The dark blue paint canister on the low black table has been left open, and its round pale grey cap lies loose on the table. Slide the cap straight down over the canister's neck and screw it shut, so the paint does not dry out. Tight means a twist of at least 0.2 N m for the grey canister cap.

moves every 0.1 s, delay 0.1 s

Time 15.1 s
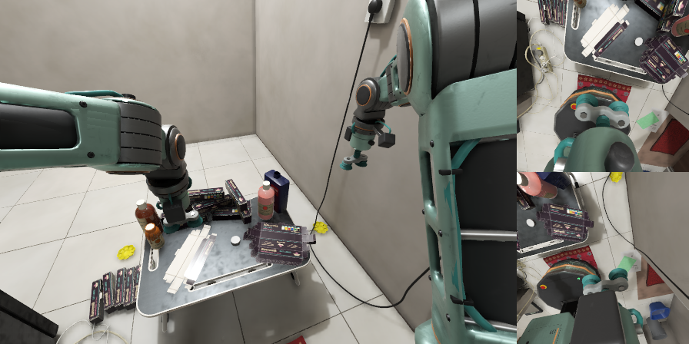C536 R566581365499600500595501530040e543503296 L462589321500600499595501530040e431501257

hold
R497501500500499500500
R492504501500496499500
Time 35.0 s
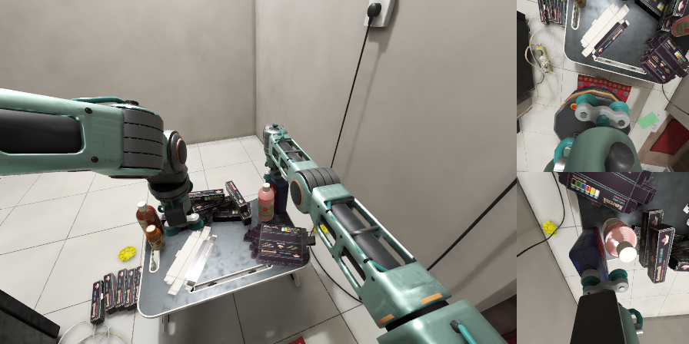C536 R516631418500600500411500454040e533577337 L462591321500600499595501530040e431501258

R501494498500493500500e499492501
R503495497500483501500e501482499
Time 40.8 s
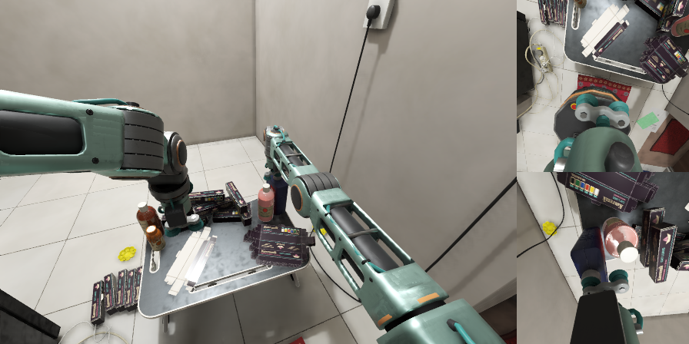C536 R516633419500600500411500454000e534582338 L462592321500600500595500530040e431502259

R500501499499501501500
R500498499
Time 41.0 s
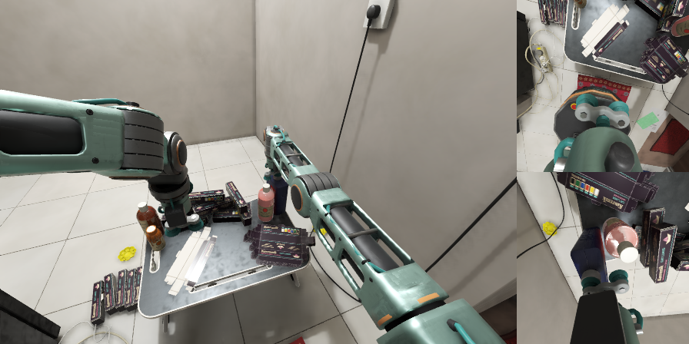C536 R516633418501600500411501455000e533581337 L462592321500600499595501530040e431502258

R500496499500501501500
R501492500
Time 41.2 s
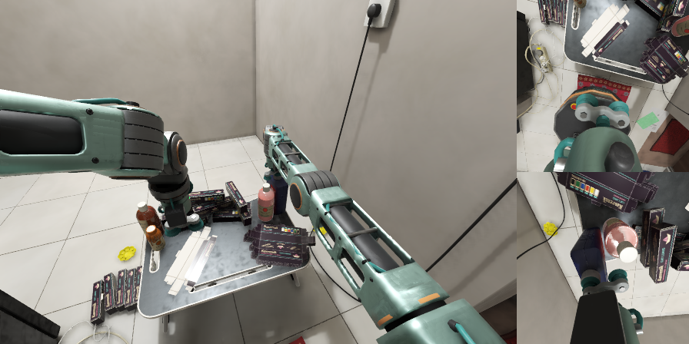C536 R516632418500600500411500455040e533579337 L462592321500600499595501530040e431501258

R500487500
R500479498
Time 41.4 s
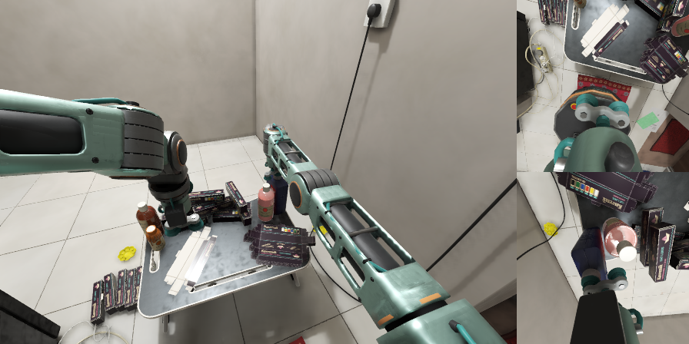C536 R516630418501600500410501455040e533577337 L462592321500600499595501530040e431501258

R501473496
R502466494
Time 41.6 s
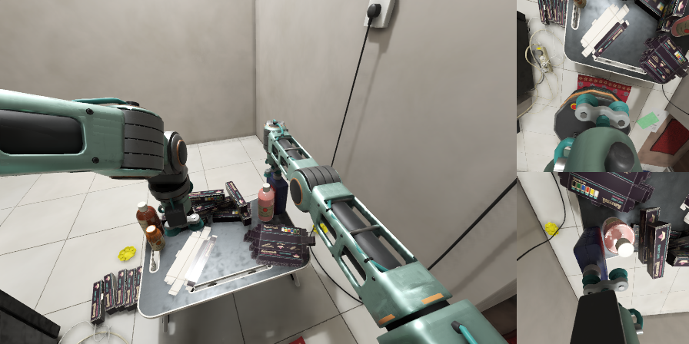C536 R516625417500600500410500455040e532572336 L462592321500600499595501530040e431501258

R503463492
R503465490e502460493
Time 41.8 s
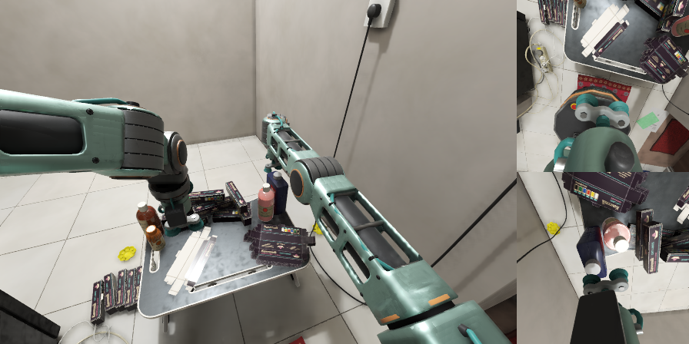C536 R516617416500600501410500456040e532564335 L462592321500600499595501530040e431502258

R503470489
R503478491
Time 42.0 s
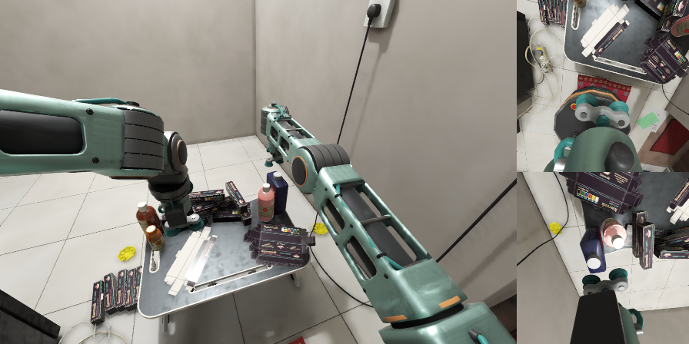C536 R517610414500600501410500456040e533555334 L462592321500600499595501530040e431501258

R502486493
hold
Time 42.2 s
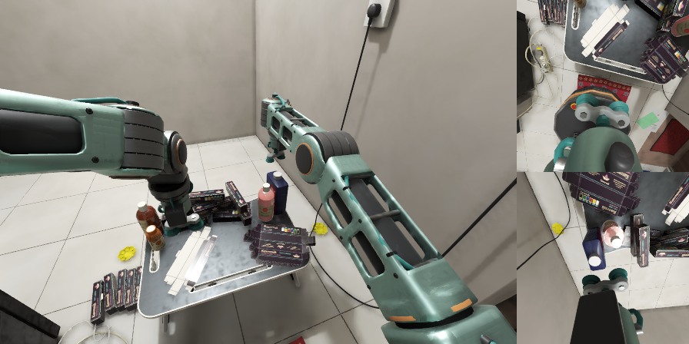C536 R517605412500600501410500455040e533551333 L462591321500600499595501530040e431501258

R501498499
hold
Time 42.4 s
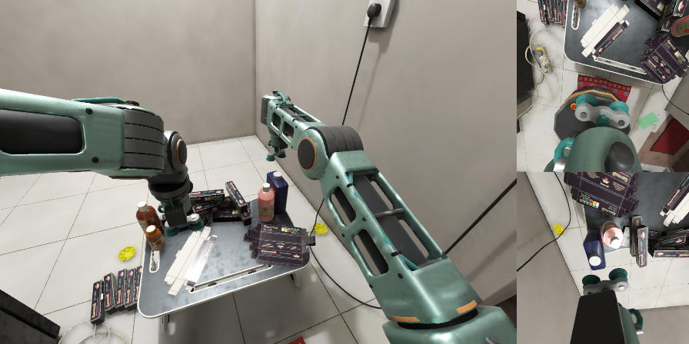C536 R518604412500600500410500455040e533550332 L462591321500600499595501530040e431501258

hold
hold
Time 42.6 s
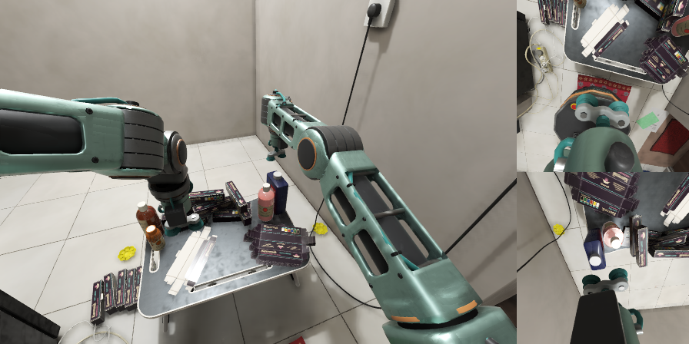C536 R518604411500600500410500455040e533550332 L462592321500600499595501530040e431501258

hold
hold
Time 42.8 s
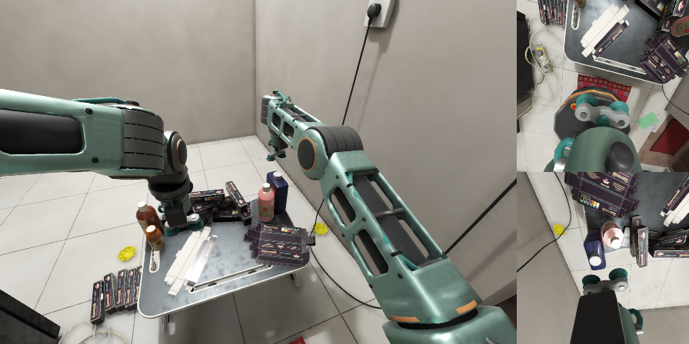C536 R518605411500600500410500455040e533551332 L462592321500600499595501530040e431501258

hold
hold
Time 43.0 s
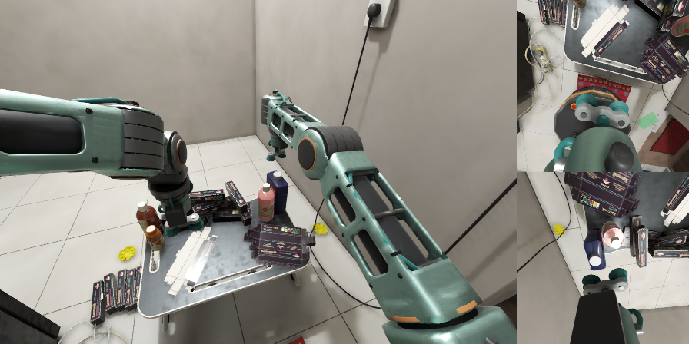C536 R518605411500600500410500455040e533551332 L462592321500600499595501530040e431501258

hold
hold
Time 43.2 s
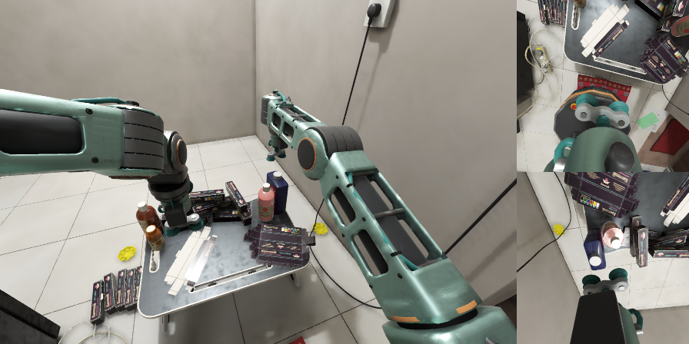C536 R518605411500600500410500455040e533551332 L462592321500600499595501530040e431501258

done
